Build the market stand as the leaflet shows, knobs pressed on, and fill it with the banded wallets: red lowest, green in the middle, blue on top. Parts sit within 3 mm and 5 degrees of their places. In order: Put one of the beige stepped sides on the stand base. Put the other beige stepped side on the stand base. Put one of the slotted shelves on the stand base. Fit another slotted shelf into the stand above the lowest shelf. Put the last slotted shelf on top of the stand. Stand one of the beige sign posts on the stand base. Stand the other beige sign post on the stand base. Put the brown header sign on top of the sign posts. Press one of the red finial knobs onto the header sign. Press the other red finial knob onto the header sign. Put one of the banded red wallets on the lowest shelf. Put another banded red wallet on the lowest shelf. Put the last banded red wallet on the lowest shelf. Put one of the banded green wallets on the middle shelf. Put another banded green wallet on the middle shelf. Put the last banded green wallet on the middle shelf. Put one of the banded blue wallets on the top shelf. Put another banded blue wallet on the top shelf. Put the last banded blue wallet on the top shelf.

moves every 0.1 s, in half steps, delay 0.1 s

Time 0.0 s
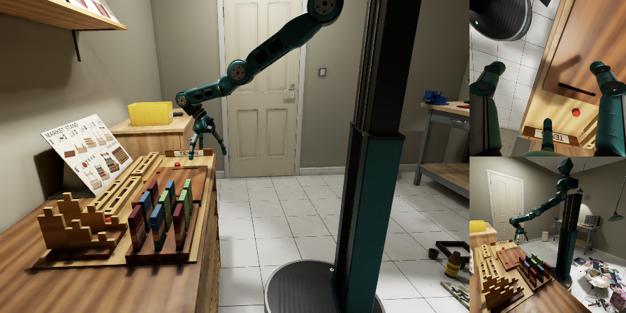C519 R466589524500600500401500515148t500416653i573542653m427542653e507506508

hold
R490500503502500506500
R474502508505498516500
R459500512510498527500
R451496515512498535500
R449484515513496543500
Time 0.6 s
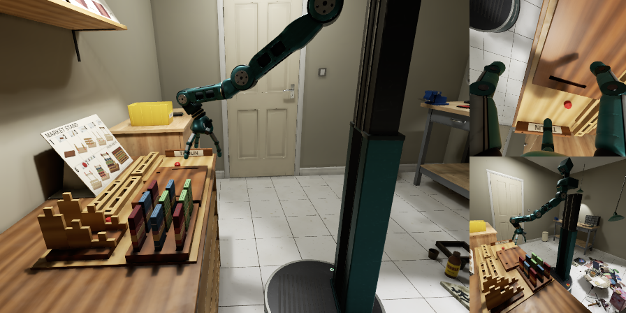C519 R459589526486599505402485514148t500416653i573542653m427542653e510511507

R451472515515496549500
R461458512517496551500
R472442508517496555500
R486430501517496557500
R498422498517498557500
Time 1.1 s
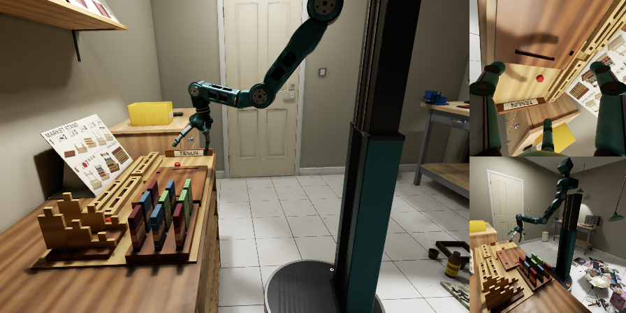C519 R447577530443581517419442505148t500416653i573542653m427542653e526527502

R504416496519498557500
R508412494519496557500
R510408493519496557500
R508404494517496557500
R506404494517496555500
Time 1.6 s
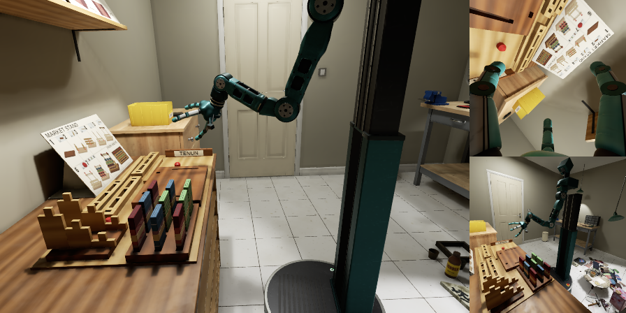C519 R448553529411538525458410490148t500416653i573542653m427542653e548539495

R508406496517498551500
R510416495515498545500
R510434495512498537500
R508456496508498530500
R506478498505498522500
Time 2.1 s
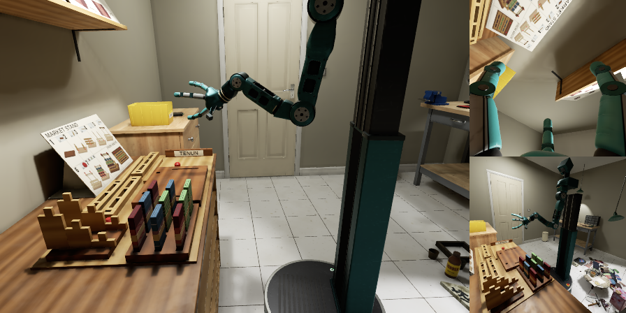C519 R450530527403497525497403477148t500416653i573542653m427542653e562542491

R504492500505500514500
hold
hold
hold
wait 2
B500500502
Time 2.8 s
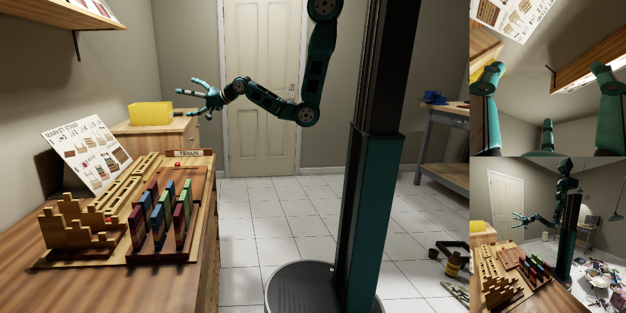C519 R451528527404488525505403474148t500416653i573542653m427542653e565543490

B500500506
B500500513
B501500521
R500500498 B501500529
B501500536
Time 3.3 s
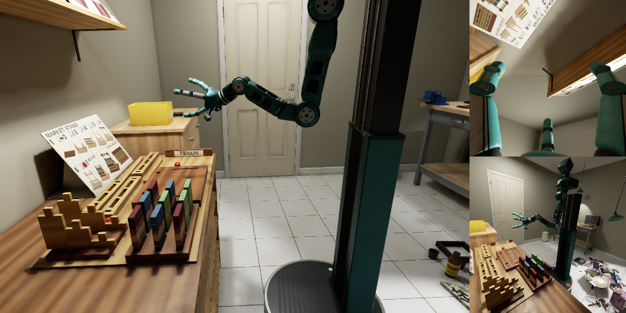C519 R449528520403488520506403475148t500416653i573542653m427542653e565543489

R500500496500498500500 B501500542
R500500498 B501500548
R500500500 B501500553
B501500559
R500500498 B501500563
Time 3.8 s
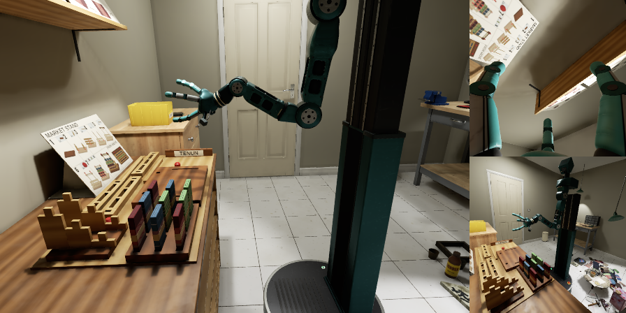C519 R444528494401488502511403476148t500416653i573542653m427542653e564543484

B501500568
B502500573
B502500576
B502500579
B502500581
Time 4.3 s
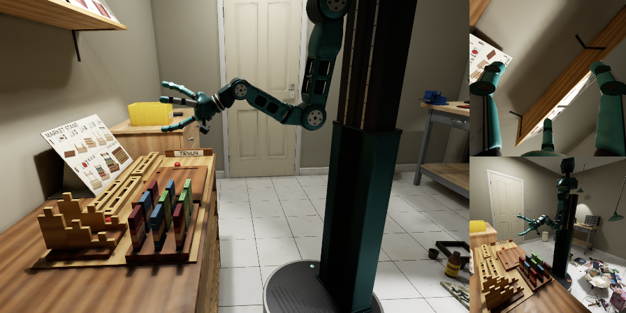C519 R446528454404488476517403480148t500416653i573542653m427542653e564543476

R501500498 B502500584
B502500585
B502500586
B502500585
B501500584
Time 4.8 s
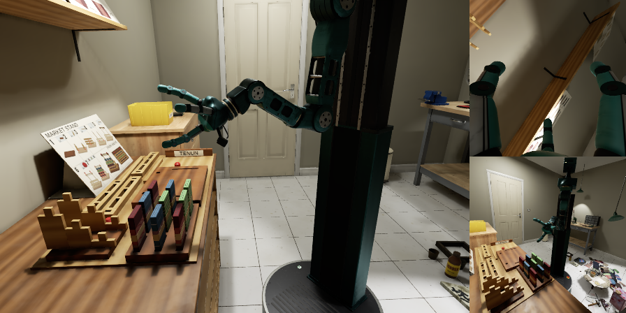C519 R462528409416488447522403486148t500416653i573542653m427542653e567543468

B501500583
B502500581
B502500579
B502500576
R498500501 B502500573
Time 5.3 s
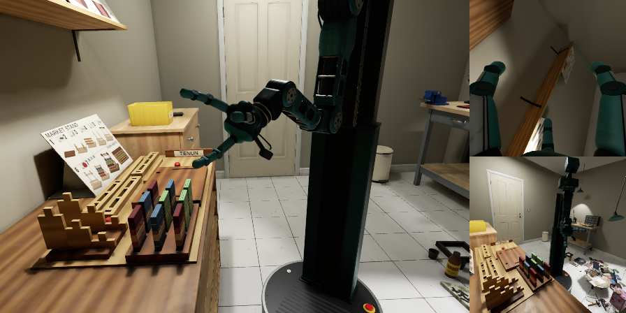C519 R489528373436488424525403494148t500416653i573542653m427542653e573543460

B502500568
B501500563
B501500558
B501500552
B501500546
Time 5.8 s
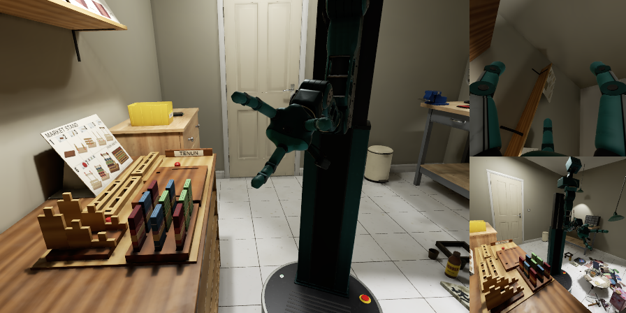C519 R518528351456488411526403500148t500416653i573542653m427542653e578543456

R498500501 B501500540
B501500534
B501500526
B501500519
B500500512
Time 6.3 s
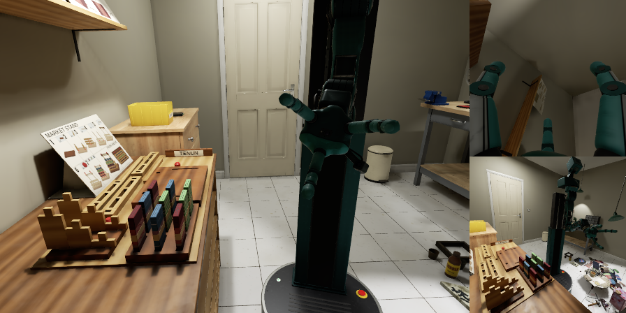C519 R535528343468488406526403503148t500416653i573542653m427542653e582543454

R498500500
B501500498
B504500489
B506500480
B508500472
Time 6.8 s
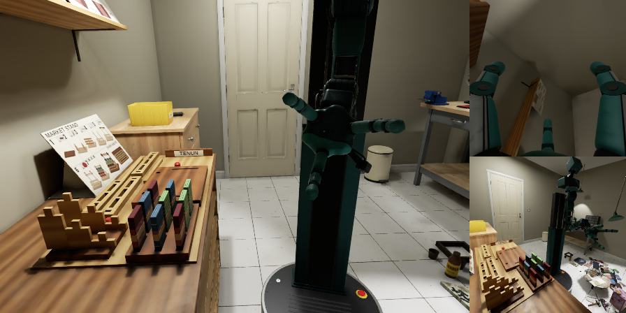C519 R534528342467488406526403503148t500416653i573542653m427542653e582543453

R498502498 B510500465
R496500501500502500500 B513500458
B515499451
B517499444
B519499438
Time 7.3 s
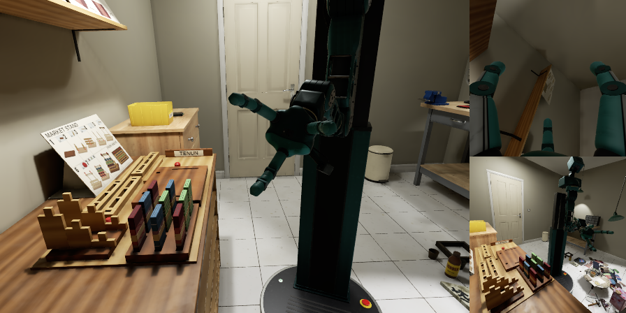C519 R511528346453488413526403499148t500416653i573542653m427542653e576543449

B520499433
B522499429
R498500501 B523498425
B524498421
B524498419
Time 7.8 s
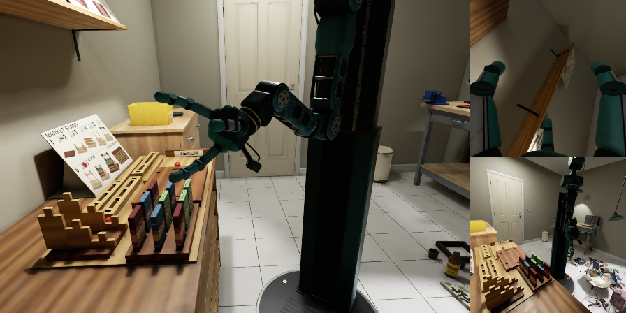C519 R474528361431488428525403492148t500416653i573542653m427542653e565543443

B525498419
B525498418
B526498417
B525498417
R499500502 B524498420
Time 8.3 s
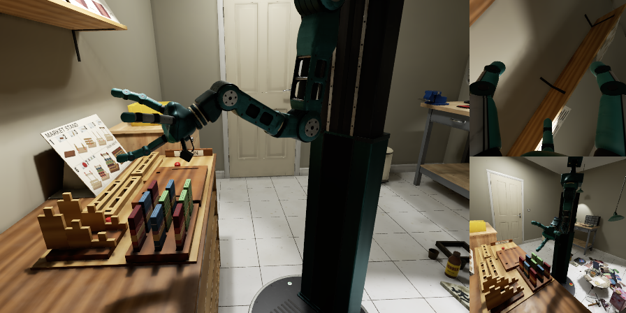C519 R438528390413488453521403485148t500416653i573542653m427542653e549543440

B524498422
B523498425
B522498429
B520498434
B519499440
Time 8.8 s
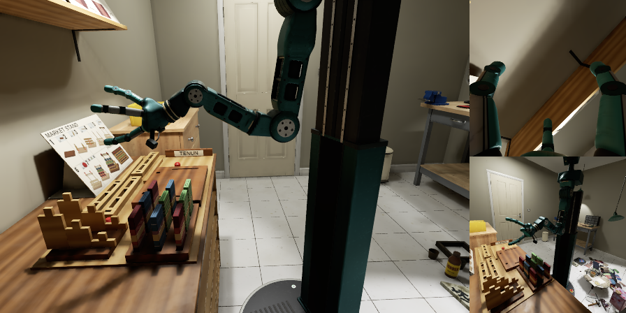C519 R414528425403488479516403479148t500416653i573542653m427542653e534543442

B517499445
R503500499 B515499450
B512499458
B510499466
B508499473
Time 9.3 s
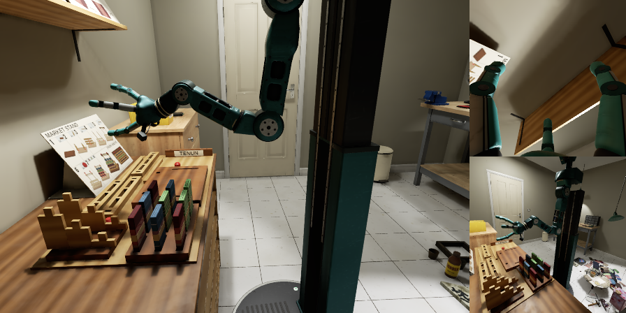C519 R404528451401488498512403477148t500416653i573542653m427542653e525543445

B506499480
R500500498 B503499489
R501500496
hold
hold
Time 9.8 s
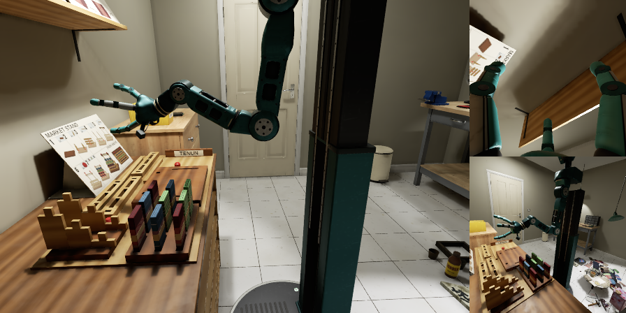C519 R402528457401488503511403476148t500416653i573542653m427542653e522543447

hold
hold
R495512491509496495500t500502500i499499500m501499500 B500500500
R491524480518494489500t500507500i494497500m506496500
R489534470525492484500t500512500i490494500m510494500
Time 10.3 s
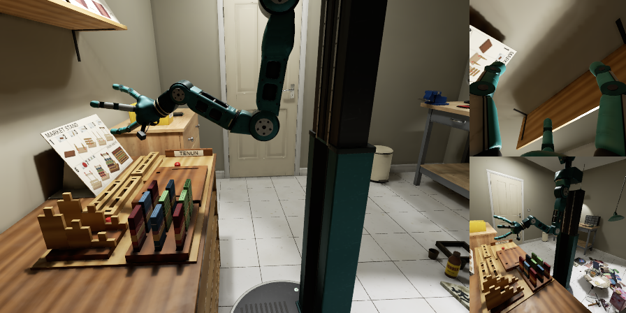C519 R401530456400491500509404472148t500417653i572541653m428541653e522543447

R488540464530488481500t500511500i490494500m510494500
R487550457536484476500t500508500i491495500m509495500
R484558453541482472500t500505500i491495500m509495500
R482562450545482471500t500505500i491495500m509495500
R482562448545482471500t500506500i491495500m509495500
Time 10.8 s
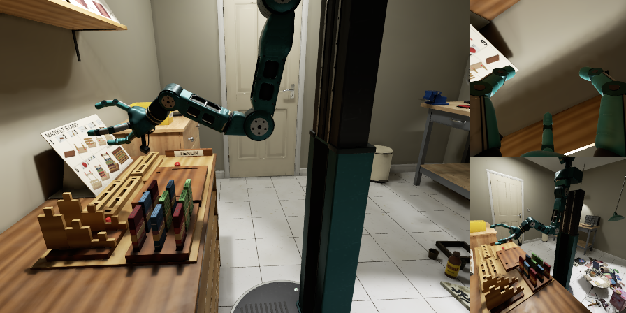C519 R398544445402514488495418443115t500432653i556532653m444532653e517542446

R482562448545482471500t500507500i491495500m510494500
R484562449544482469500t500508500i490494500m510494500
R484560449544482469500t500508500i490494500m510494500
R484560449543480471500t500508500i490494500m510494500
R484558449543480471500t500508500i490494500m510495500
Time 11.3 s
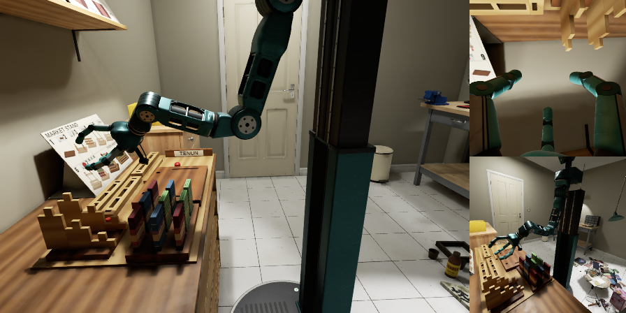C519 R394561431413546484490451413085t500444653i542524653m459524653e506540441

R486556451543482471500t500508500i495497500m505497500
R487548455541482472500t500511500i496498500m504498500
R489542460537482474500t500508500m501499500
R493536466530486479500t500506498i490494497m510494497
R496530473525490484500t500502500i499500500m501500500
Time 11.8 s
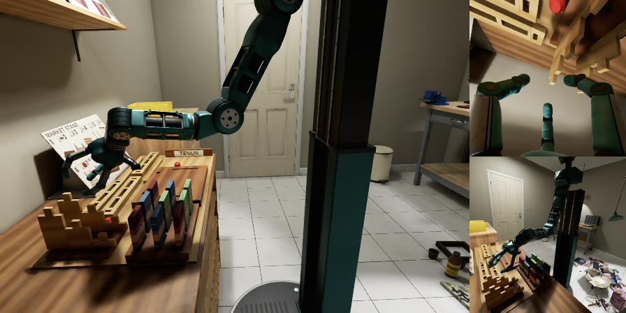C519 R390575419430571493498488401063t500458653i533519653m467519653e493533431

R497528481518492489500t500504499i497498499m503498499
R498526489509494493500t500502501i504502501m496502501
R501516496505498497500
hold
R500500500
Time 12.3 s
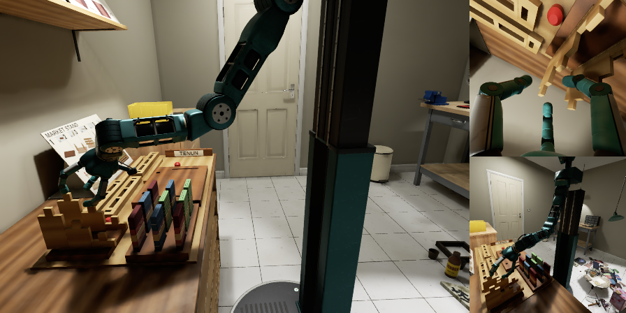C519 R390582416436576499503501400059t500461653i532519652m468519652e487529426

hold
R500502500
R500516500
R500532500
R500546502
R500552502
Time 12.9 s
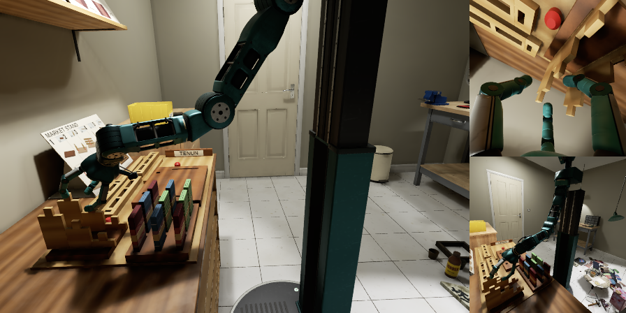C519 R390586416436576499503500400060t500461653i533519653m467519653e487528426

R500548502
R500542500
R500534500
R500522500
R500510500
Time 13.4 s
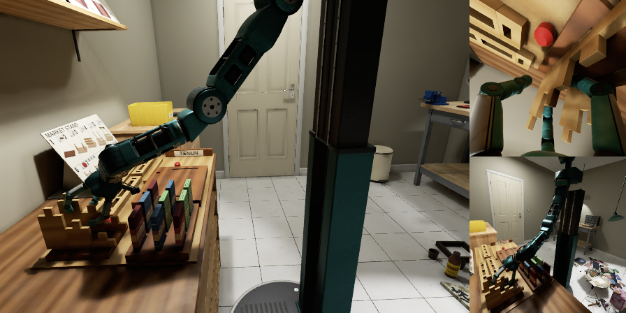C519 R390598416435576498503500400060t500461653i533519653m467519653e482524424

hold
hold
hold
Rt500511502i492495501m508495501
Rt500514500
Rt500517498i491495500m509495500
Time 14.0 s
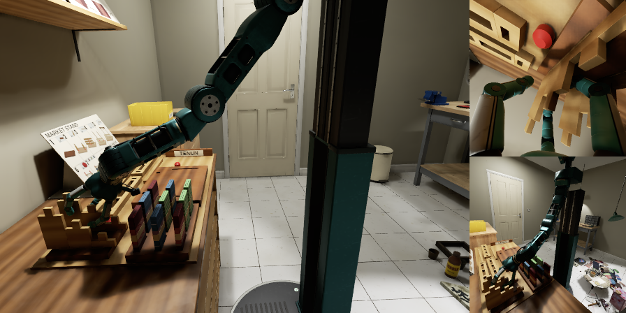C519 R390598416435576498503500400050t500467654i529517653m471517653e481523423

Rt500519495i493496499m507496499
Rt500517495i495497499
Rt500516495
Rt500515495
Rt500514496i497498499m503498499
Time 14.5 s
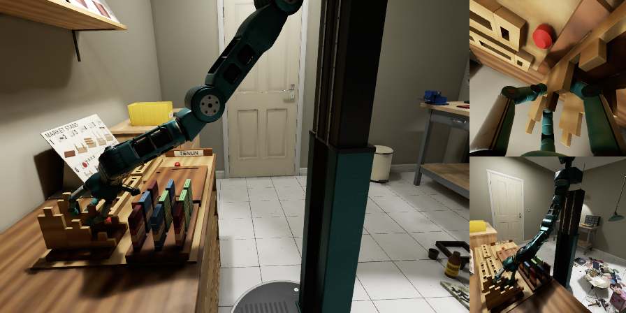C519 R390599416436576498503500400024t500490650i522513653m478513653e481523423

Rt500514496i495497499m504498499
R500502500t500516494i493496498m506496498
Rt500516492i491495497m508495497
Ri490494496m510494496
R500500500i489494495m512493495
R500482500
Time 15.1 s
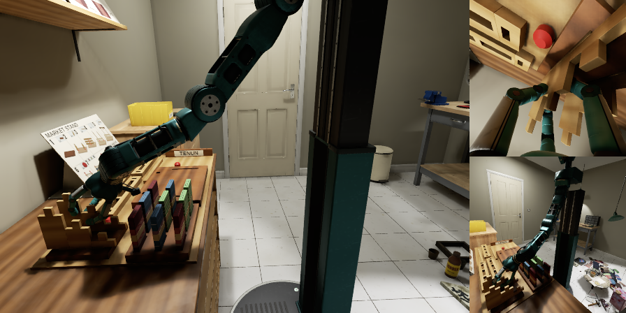C519 R390598416435576499503500400023t500492652i522513654m478513653e481523423

R500462502
R499452506
R503454517500500502500
R506458536499500504500
R507458554501500504500
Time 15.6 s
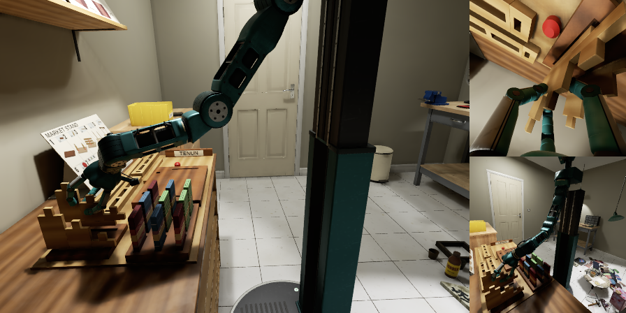C519 R390590418435576498503500400022t500492652i522513653m478513653e486528427

R510454571501502506500
R517450582501502506500
R526446587503500507500
R530442586503498507500
R536450577501496506500
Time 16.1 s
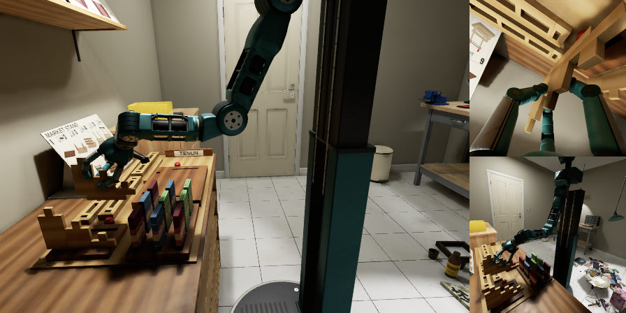C519 R394577437432573499502501400022t500492652i522513653m478513653e498536437

R541466568497496504500
R549488557496498499500
R559506550492498497500
R576524545489500494500
R587534539487500494500
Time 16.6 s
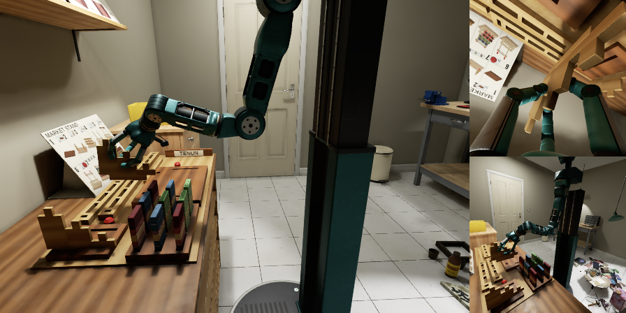C519 R407570454431573495506498400022t500492652i522513653m478512653e512541445

R592536534487502496500
R590534529488502498500
R582530522490502498500
R566528515492502499500
R545530510
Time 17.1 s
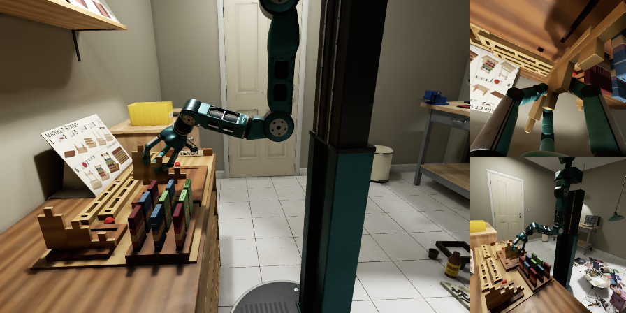C519 R430579463434574487504487401022t500492652i522513653m478512653e534543446

R528532505498502500500
R514532502
R504528501
R500518500
hold
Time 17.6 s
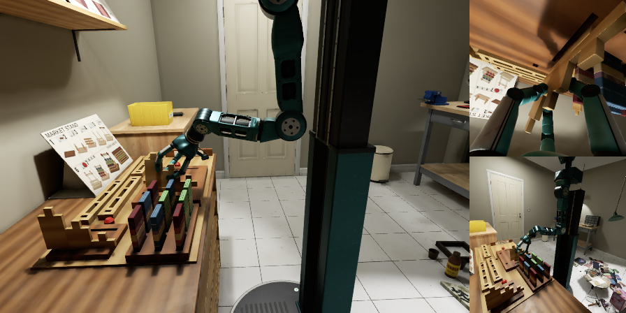C519 R437587464434574486503484401022t500492652i522513653m478512653e541543445

hold
hold
hold
R500498498504504499500
R500500498507506497500
R500506498504504499500
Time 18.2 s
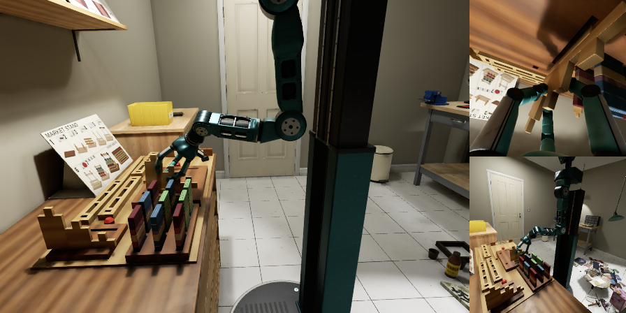C519 R437588464434574489501486401022t500492652i522513653m478512653e541543445

R500510498
R502512500
R500512500
R502510502
R503504505
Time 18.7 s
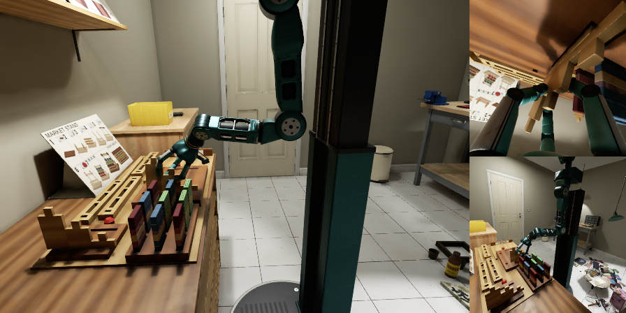C519 R437591464434575490500487401022t500492652i522513653m478512653e541543445

R507502505
R504502501504500499500
R501504494510500500500
R499506492512500498500
R499506492511500498500
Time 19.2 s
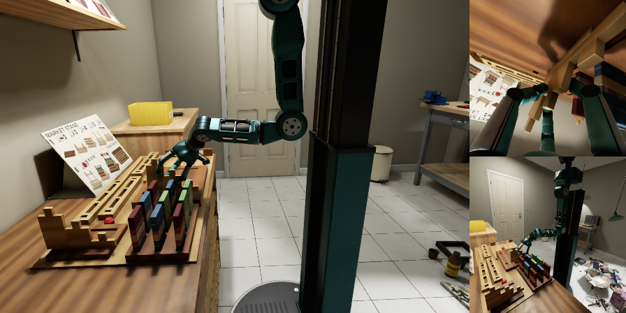C519 R438592464435575494500492400022t500492652i522513653m478512653e542543445

R499506494511500498500
R499506492510500500500
R499506492510500500500
R497508491510498500500
R497508495506498499500
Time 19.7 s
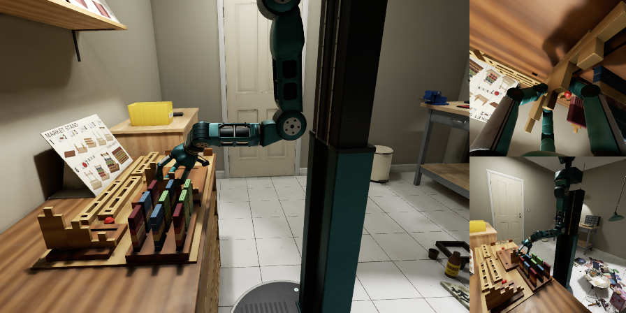C519 R438594462436576501500502400022t500492652i522513653m478512653e541543447

R498510498
R500510500
R500508500
hold
hold
